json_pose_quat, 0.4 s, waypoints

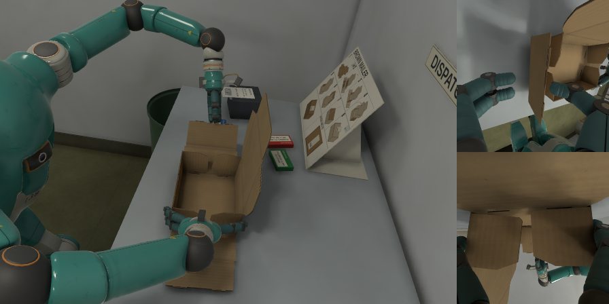R 561 -69 842, 2 86 -50, -100 1 -1, 126, tips 0 -97 130, 12 83 141, -12 88 137. L 556 245 919, 16 -49 -85, 4 -86 51, 44, tips 0 31 130, 12 -30 131, -12 -32 131. Base. Camera 579 -760 1537, 2 81 -58, 99 6 12
{"right": {"position": [0.561, -0.069, 0.842], "rotation": [0.359, -0.612, 0.613, 0.347], "gripper": 0.126, "thumb": [0.000, -0.097, 0.130], "index": [0.012, 0.083, 0.141], "middle": [-0.012, 0.088, 0.137]}, "left": {"position": [0.556, 0.245, 0.919], "rotation": [0.260, 0.962, 0.042, 0.074], "gripper": 0.044, "thumb": [0.000, 0.031, 0.130], "index": [0.012, -0.030, 0.131], "middle": [-0.012, -0.032, 0.131]}, "base": [0.000, 0.000, 0.000]}

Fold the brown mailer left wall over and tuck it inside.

{"right": {"position": [0.562, -0.070, 0.842], "thumb": [0.000, -0.088, 0.136], "index": [0.012, 0.074, 0.145], "middle": [-0.012, 0.083, 0.141]}, "left": {"position": [0.555, 0.288, 0.869], "rotation": [0.358, 0.932, 0.040, 0.051], "gripper": 0.046, "thumb": [0.000, 0.031, 0.129], "index": [0.012, -0.031, 0.130], "middle": [-0.012, -0.031, 0.130]}}
